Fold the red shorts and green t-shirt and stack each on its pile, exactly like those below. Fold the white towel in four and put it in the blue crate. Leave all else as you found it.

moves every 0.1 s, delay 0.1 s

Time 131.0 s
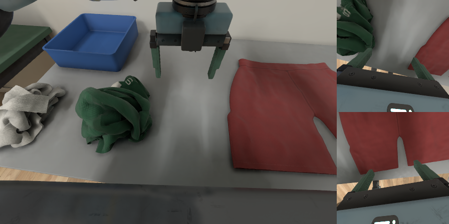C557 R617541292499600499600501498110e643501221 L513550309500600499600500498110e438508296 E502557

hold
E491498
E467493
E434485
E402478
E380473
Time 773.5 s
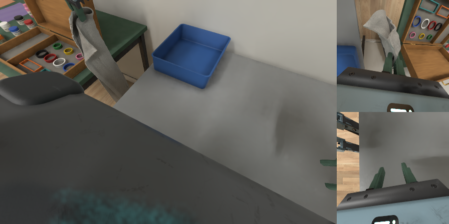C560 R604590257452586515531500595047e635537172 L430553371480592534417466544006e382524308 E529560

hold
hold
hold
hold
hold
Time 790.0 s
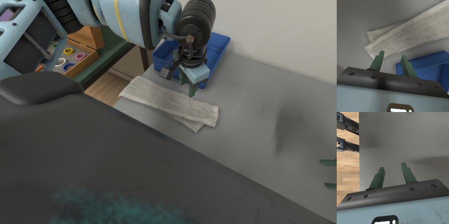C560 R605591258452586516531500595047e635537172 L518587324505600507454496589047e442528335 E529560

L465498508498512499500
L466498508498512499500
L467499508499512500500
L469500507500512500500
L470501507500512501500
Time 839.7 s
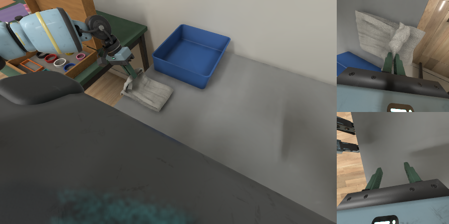C560 R610586250463591520546500589060e632536162 L463609359537592487419539543007e388543314 E529560

L495514504499500498500
L496512502499500498500
L497507501
hold
L500500500
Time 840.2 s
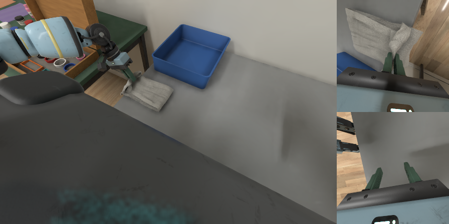C560 R610586250463591520546500589060e632536162 L461615360540591485420542542007e388545314 E529560

hold
L500500500499500499500
L500501500498500496500
L500502500496500493500
L500502499494500490500
L500502499493500488500
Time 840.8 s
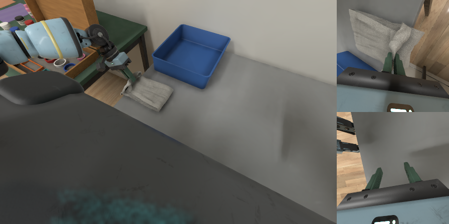C560 R610586250463591520546500589060e632536162 L461615360546587482423550540007e388546314 E529560

L499502500493500487500e500504500
L499502500493500487500
L499501501495500489500
L500501500496500491500
L500501500497500495500
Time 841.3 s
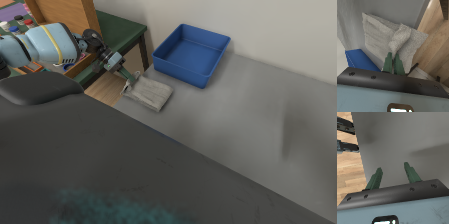C560 R610585250463591520546500589060e632536161 L460616360564572473436570533007e388548313 E529560

hold
hold
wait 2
L501499499500500500505
L503497498500500500522
L504495498
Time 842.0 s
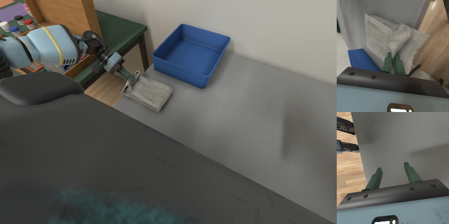C560 R610585250463591520546500589060e632536161 L460616360566569471438572532018e388549314 E529560

L504495498500500500514
L504495498
L503496498500500500504
L500497500
L498497502500500500505
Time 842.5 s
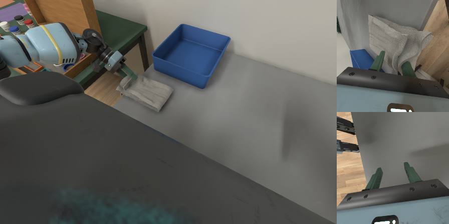C560 R610585250463591520546500589060e632536161 L462613359566570471438572532044e388548313 E529560

L496497503
L494497502500500500506
L493497503
L493497504500500500508
L493498504
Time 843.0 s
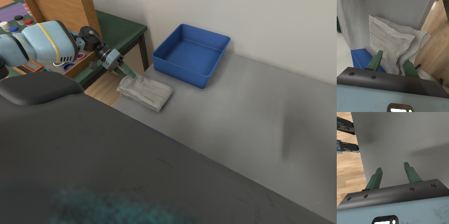C560 R610585250463591520546500589060e632536161 L459611360566570472438572532061e387547313 E529560

L492499504500500500510
L491499504
L491499504500500500509
L492500504
L492501504500500500509
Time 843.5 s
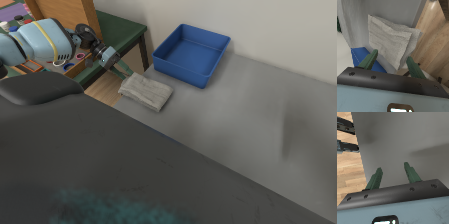C560 R610585250463591520546500589060e632536161 L455611362566569472438572532082e387547313 E529560

L492501503
L493501503500500500509
L494503503
L495505502500500500506
L496505501
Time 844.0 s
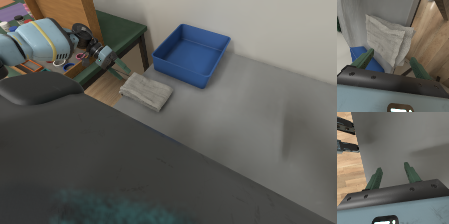C560 R610585250463591520546500589060e632536161 L451611364566569472438572532100e387548313 E529560

L497504501
hold
L500501500
hold
hold
L501503499499500499500
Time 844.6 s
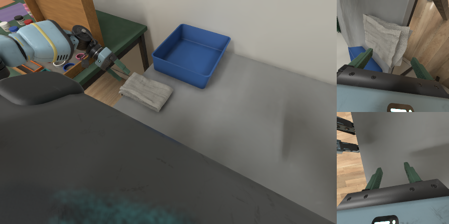C560 R610585250463591520546500589060e632536161 L450613364566569472438572532106e387548313 E529560

L502506498499500498500
L503508498499500498500
L505508498499500498500
L506509497498500497500
L506509496498500497503
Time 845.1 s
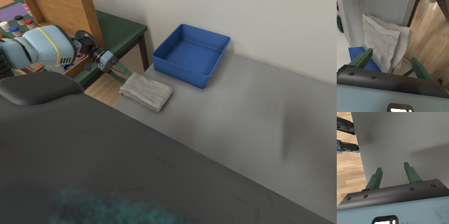C560 R610585250463591520546500589060e632536161 L452617363569566470441575531106e388550313 E529560

L507509496499500497500
L508510496499500497500
L508510496498500497500e505504503
L509510495498500497500e505503503
L510508495499500497500
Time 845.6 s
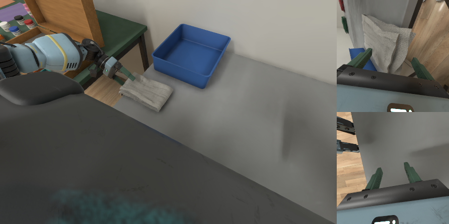C560 R610585250463591519546500589060e632536161 L456623361573561468446579528109e391554315 E529560

L510506495499500498500
L510504494
L510503494
L510502495
L508501496
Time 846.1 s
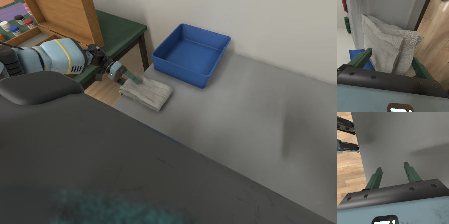C560 R610585250463591520546500589060e632536161 L461625358574559467448581527109e392555315 E529560

L505500497
hold
L500500500500500499500
hold
hold
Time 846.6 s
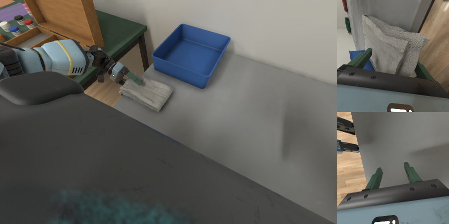C560 R610585250463591520546500589060e632536161 L463625357574558467448581527109e392555315 E529560

L499497501500500500491
L497494501500500500480
L495492502
L494493503500500500482
L494493504
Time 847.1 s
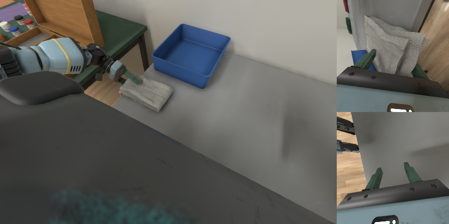C560 R610585250463591520546500589060e632536161 L461622358574558467448581527076e391554315 E529560

L495494503500500500486
L495494502
L495494502500500500486
L496495503
L496496503500500500488
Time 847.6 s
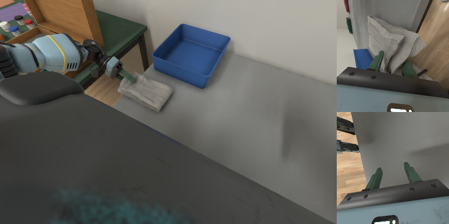C560 R610585250463591520546500589060e632536161 L459619359574558467448581527049e390553314 E529560

L496498502
L497499501500500500489
L498500501
L498501502500500500490
L498502501
